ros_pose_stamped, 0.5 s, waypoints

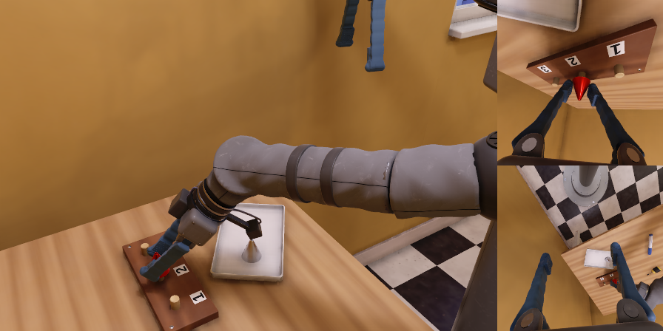R 400 -115 333, 0 0 -100, -5 100 0, 124. L 800 83 56, 60 -13 -79, 22 98 0, 33. Camera 729 669 612, -13 -83 -54, -99 16 0
right_pose: {position: {x: 0.3995, y: -0.1150, z: 0.3329}, orientation: {x: 0.025, y: -1.000, z: -0.001, w: 0.000}}
right_gripper: {position: 0.1240}
left_pose: {position: {x: 0.7998, y: 0.0833, z: 0.0564}, orientation: {x: 0.104, y: 0.939, z: -0.036, w: 0.325}}
left_gripper: {position: 0.0325}

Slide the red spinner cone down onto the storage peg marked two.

right_pose: {position: {x: 0.3995, y: -0.1151, z: 0.3329}, orientation: {x: 0.025, y: -1.000, z: -0.001, w: 0.000}}
left_pose: {position: {x: 0.7996, y: 0.0832, z: 0.0357}, orientation: {x: 0.104, y: 0.940, z: -0.035, w: 0.324}}
left_gripper: {position: 0.0323}
